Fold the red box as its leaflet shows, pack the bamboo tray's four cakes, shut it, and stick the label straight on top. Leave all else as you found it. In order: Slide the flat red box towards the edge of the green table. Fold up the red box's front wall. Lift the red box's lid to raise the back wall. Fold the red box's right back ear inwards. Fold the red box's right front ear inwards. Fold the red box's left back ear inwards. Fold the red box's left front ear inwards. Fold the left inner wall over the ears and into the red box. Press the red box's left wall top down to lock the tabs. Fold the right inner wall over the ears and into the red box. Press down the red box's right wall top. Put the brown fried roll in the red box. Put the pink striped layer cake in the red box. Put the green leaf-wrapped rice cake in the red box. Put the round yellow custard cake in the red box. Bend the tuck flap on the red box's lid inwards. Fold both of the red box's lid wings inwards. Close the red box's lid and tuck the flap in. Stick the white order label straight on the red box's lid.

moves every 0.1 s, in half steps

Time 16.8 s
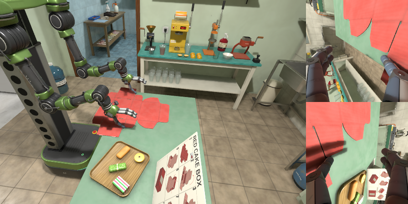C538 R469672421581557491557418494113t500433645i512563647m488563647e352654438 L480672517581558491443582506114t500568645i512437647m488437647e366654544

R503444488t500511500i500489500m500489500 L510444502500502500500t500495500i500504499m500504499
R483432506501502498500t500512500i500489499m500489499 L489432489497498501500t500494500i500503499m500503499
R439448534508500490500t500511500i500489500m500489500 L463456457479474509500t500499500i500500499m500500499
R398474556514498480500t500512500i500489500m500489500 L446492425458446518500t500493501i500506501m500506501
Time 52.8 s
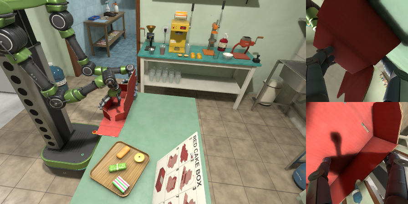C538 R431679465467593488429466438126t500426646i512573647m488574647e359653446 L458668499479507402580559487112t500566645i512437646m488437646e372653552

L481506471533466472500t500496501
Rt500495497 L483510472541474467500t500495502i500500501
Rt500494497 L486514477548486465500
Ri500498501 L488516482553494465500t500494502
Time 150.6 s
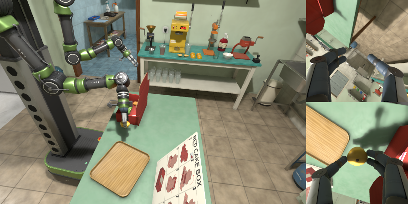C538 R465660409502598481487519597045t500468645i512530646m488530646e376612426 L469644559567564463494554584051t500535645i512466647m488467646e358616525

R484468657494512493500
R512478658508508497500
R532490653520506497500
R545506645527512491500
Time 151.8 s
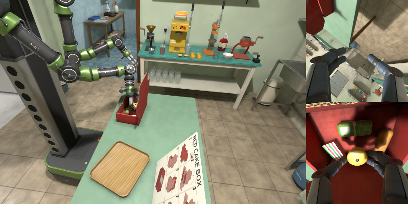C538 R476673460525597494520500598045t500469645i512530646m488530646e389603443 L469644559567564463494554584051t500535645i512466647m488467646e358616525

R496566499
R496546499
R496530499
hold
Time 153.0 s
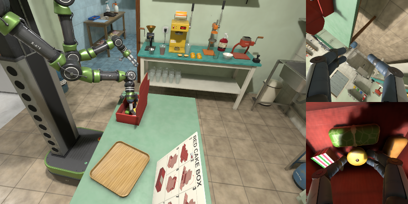C538 R476683460525597495520500598045t500469645i512530646m488530646e392601444 L469644559567564463494554584051t500535645i512466647m488467646e358616525

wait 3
Rt500502500i500499500m500499500
Rt500499500i500499500m500499500
Rt500498500i500502500m500502500
Rt500497500i500503500m500503500
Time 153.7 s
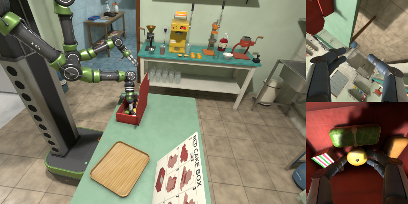C538 R476683460525597495520500598046t500467645i512531646m488530646e392601444 L469644559567564463494554584051t500535645i512466647m488467646e358616525

Rt500497500i500504500m500504500
Rt500497500i500503500
Rm500503500
Ri500502500
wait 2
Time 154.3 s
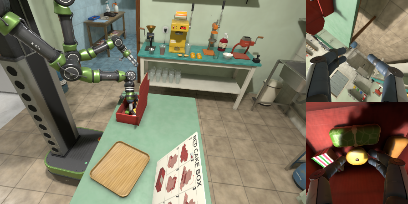C538 R476683460525597495520500598054t500464645i512535646m488535646e392601444 L469644559567564463494554584051t500535645i512466647m488467646e358616525

R498484499
R498456499
R498420499
R499388497
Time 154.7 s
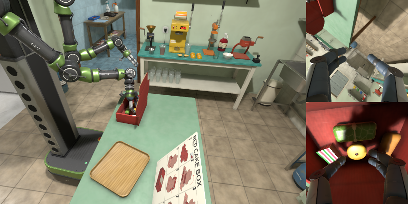C538 R476677460525597495520500598054t500464645i512535646m488535646e390603443 L469644559567564463494554584051t500535645i512466647m488467646e358616525

R497392497
R496422499
hold
hold
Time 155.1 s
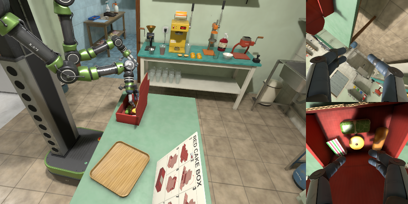C538 R476665460525597495520500598054t500464645i512535646m488535646e388604442 L469644559567564463494554584051t500535645i512466647m488467646e358616525

hold
hold
hold
R498470488517522479500t500505500i500495500m500495500 Lt500495500i500505500m500505500
R500442478535544460500
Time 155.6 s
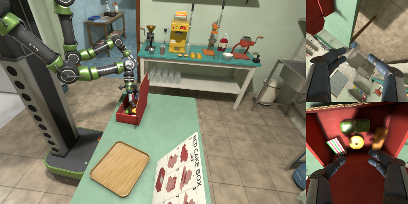C538 R476664460527596496522498598053t500465645i512535646m488534646e387605442 L469644559567564463494554584049t500534645i512467647m488468646e358616525

R497416469550562445500t500505500m500495500 Lt500499500i500501500m500501500
R494404465559570439500t500501500i500499500m500499500 Lt500493498i500506498m500506499
R489398468559572439500t500508498i500494499m500494499 Lt500498500i500502500m500501500
R487394469558574441500t500502500i500497500m500498500 Lt500494499i500506499m500505499
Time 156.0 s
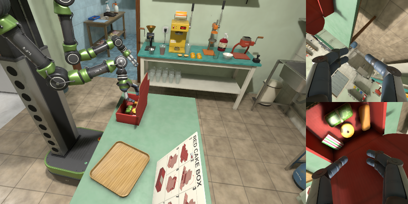C538 R477651456555583507547463580043t500470645i512530646m488530646e375611434 L469644559567564463494554584038t500528644i512472646m488473646e358616525

R486392471558576448500t500508499i500494499m500494499 Lt500502501i500500501m500499500
R486390471556576451500t500499501i500501501m500501501 Lt500502501
R488390470556578456500t500498501i500501501m500501501 Lm500498501
R495390470557580460500 Li500499500
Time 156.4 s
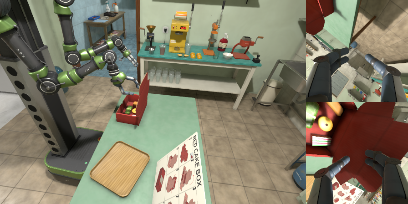C538 R475634451577564502557430542038t500473645i512528647m488527647e366614429 L469644559567564463494554584039t500529645i512473647m488472646e358616525

R511398466557584471500
R532410463554580483500
R557438465542560493500
R569472472525536497500
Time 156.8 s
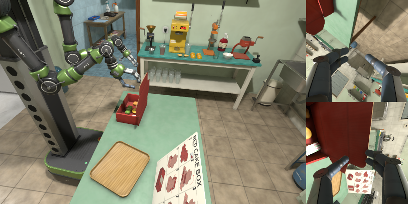C538 R479619446582555486555417496040t500471646i512528647m488528647e370613430 L469644559567564463494554584040t500529646i512472647m488472647e358616525

R555516481510516496500
R530548490502506490500
R504556495495502474500
R490548498492500456500
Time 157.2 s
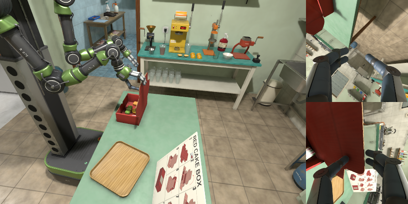C538 R487624444583552482551415489040t500471646i512528647m488528647e372613430 L470645559567564463494554584040t500529646i512472647m488472647e358616525

R480540501487500436500
R475536503484498422500
R473536504482498415500
R473542504481498417500m500498499
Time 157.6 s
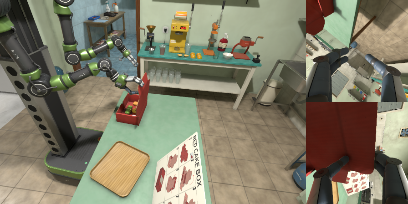C538 R484628444596519478518402496042t500472645i512531647m488532647e355616425 L469644559567564463494554584040t500529646i512472647m488472647e358616525

R477546504484498427500i500496499m500496499
R479550504488496444500t500497501i500494499m500493499
R474552507t500502500i500494499m500494499
R467550508497496486500t500509497i500490498m500490498
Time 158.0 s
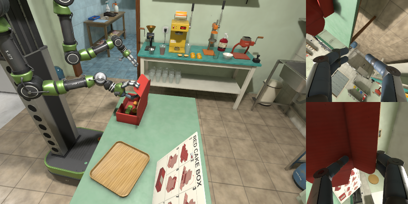C538 R481633444597485479485401503045t500471646i512534647m488534647e346617422 L469644559567564463494554584040t500529646i512472647m488472647e358616525

R464544509501498503500t500516495i500485497m500485497
R462542509503500514500t500515495i500485497m500485497
R470542505504500521500t500491503i500498501m500498501
R478544502503500525500t500486504
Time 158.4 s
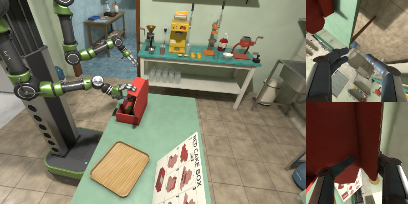C538 R476639446597488480488401502027t500484642i512528646m488528646e343617421 L469644559567564463494554584040t500529646i512472647m488472647e358616525

R487540499504500523500
R492534499503500520500
R496524499i500492499m500492499
R499514497i500491498m500490498
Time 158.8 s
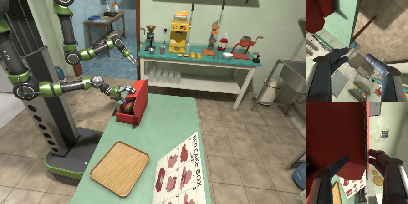C538 R475644446598498480498400500046t500471645i512534648m488534648e342617420 L469644559567564463494554584040t500529646i512472647m488472647e358616525

R501494496498502495500i500489498m500489498
R504474495497502481500i500488498m500488498 L500498494495498502500
R503456497495502474500i500489498m500488498 L510500470470484510500
R494446498493500474500i500491498 L522500440442468520500
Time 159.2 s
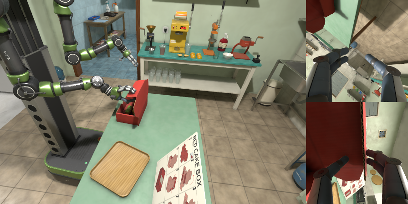C538 R475641446597491479491400501039t500471645i512528647m488528647e342617420 L470644558567564462492556582040t500529646i512472647m488472647e359617525

R458448498495500481500i500493498m500493498 L532500414421452531500
R419460491501500492500i500496499 L535500402412446538500
R412474471527500513500i500499499m500499499 L534500399413446541500
R425486451553498534500i500501500m500501500 L530498402415448541500
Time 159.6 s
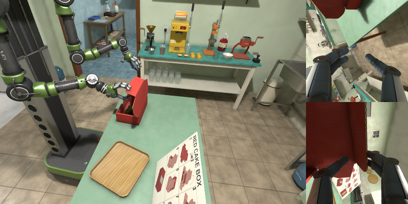C538 R467635445597486479486401501034t500471645i512522645m488522645e335616416 L475645545568557454464581546040t500529646i512472647m488472647e366617529

R453494434576496548500i500504501m500502501 L532498405418452543500
R477500428589492553500i500505501m500502500 L533500408422454544500
R497502426596490551500i500504501m500503501 L534500408421456546500
R514504426603488550500m500504501 L537500407420454550500
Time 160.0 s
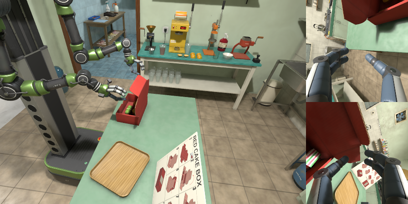C538 R462636434596521482512409460037t500471645i512527646m488525646e326615417 L480644530569552449439580499040t500529646i512472647m488472647e372617532

R526504424608484547500 L539498403418454554500
R538508421613480545500 L540496400415456561500
R546512417614478543500 L542494400416462570500
R552520413616476544500 L543490403420474582500
